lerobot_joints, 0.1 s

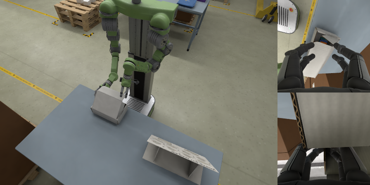R joints -26 -29 6 102 -89 -32 23, 491 -124 919, 99 -3 -10, 3 100 5, 0, tips 18 -5 146, 18 8 146, -18 8 146, -18 -5 146. L joints -19 -40 73 97 56 -147 -82, 414 98 1034, 31 -5 -95, 89 37 27, 51, tips 19 33 147, 18 -33 147, -18 -33 147, -18 33 147. Torso joints 766. Base. Camera 974 479 1959, -54 -25 -80, -45 89 2
{"right_j1.pos": -26.2, "right_j2.pos": -29.0, "right_j3.pos": 6.1, "right_j4.pos": 102.3, "right_j5.pos": -89.4, "right_j6.pos": -32.2, "right_j7.pos": 22.8, "right_grip.pos": 0, "right_thumb_x.pos": 18.4, "right_thumb_y.pos": -5.2, "right_thumb_z.pos": 146.5, "right_index_x.pos": 18.4, "right_index_y.pos": 8.0, "right_index_z.pos": 146.3, "right_middle_x.pos": -18.4, "right_middle_y.pos": 8.1, "right_middle_z.pos": 145.7, "right_ring_x.pos": -18.4, "right_ring_y.pos": -5.4, "right_ring_z.pos": 146.0, "left_j1.pos": -18.7, "left_j2.pos": -40.2, "left_j3.pos": 73.5, "left_j4.pos": 96.9, "left_j5.pos": 55.8, "left_j6.pos": -146.7, "left_j7.pos": -82.5, "left_grip.pos": 40, "left_thumb_x.pos": 18.7, "left_thumb_y.pos": 33.4, "left_thumb_z.pos": 147.0, "left_index_x.pos": 18.4, "left_index_y.pos": -33.2, "left_index_z.pos": 146.9, "left_middle_x.pos": -18.4, "left_middle_y.pos": -33.1, "left_middle_z.pos": 146.8, "left_ring_x.pos": -18.4, "left_ring_y.pos": 33.2, "left_ring_z.pos": 147.0, "t1.pos": 766.1, "forward.pos": 0.0, "left.pos": 0.0, "turn_left.pos": 0.0}

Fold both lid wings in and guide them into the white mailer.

{"right_j1.pos": -26.1, "right_j2.pos": -28.2, "right_j3.pos": 4.7, "right_j4.pos": 103.0, "right_j5.pos": -88.8, "right_j6.pos": -32.0, "right_j7.pos": 22.1, "right_grip.pos": 0, "right_thumb_x.pos": 18.5, "right_thumb_y.pos": 9.2, "right_thumb_z.pos": 139.2, "right_index_x.pos": 18.4, "right_index_y.pos": -12.0, "right_index_z.pos": 136.1, "right_middle_x.pos": -18.4, "right_middle_y.pos": -8.7, "right_middle_z.pos": 136.9, "right_ring_x.pos": -18.4, "right_ring_y.pos": 11.6, "right_ring_z.pos": 137.8, "left_j1.pos": -20.3, "left_j2.pos": -38.4, "left_j3.pos": 81.6, "left_j4.pos": 84.5, "left_j5.pos": 58.6, "left_j6.pos": -149.8, "left_j7.pos": -86.5, "left_grip.pos": 40, "left_thumb_x.pos": 18.7, "left_thumb_y.pos": 32.9, "left_thumb_z.pos": 146.9, "left_index_x.pos": 18.4, "left_index_y.pos": -32.7, "left_index_z.pos": 147.0, "left_middle_x.pos": -18.4, "left_middle_y.pos": -32.7, "left_middle_z.pos": 146.8, "left_ring_x.pos": -18.4, "left_ring_y.pos": 32.8, "left_ring_z.pos": 146.9, "t1.pos": 765.2, "forward.pos": 0.1, "left.pos": 0.0, "turn_left.pos": 0.0}
